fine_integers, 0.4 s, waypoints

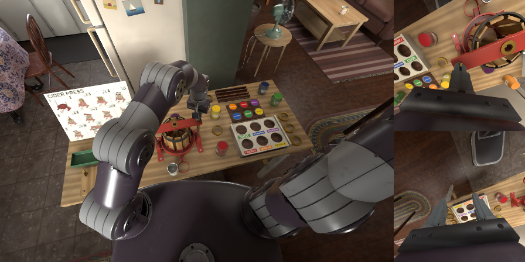R 210 -435 379, 0 1 -100, 0 100 1, 60. L 498 -12 263, 0 0 -100, 35 94 0, 3. Base. Camera 10 -2 967, 50 0 -87, -1 -100 0
20964,-43511,37921,-1,31385,90,5992,49841,-1237,26256,5602,30891,57,295,0,0,0

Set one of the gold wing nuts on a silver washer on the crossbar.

20939,-43547,37910,0,31376,72,5992,49762,-1331,26268,12037,29009,71,0,-1,-6,-2
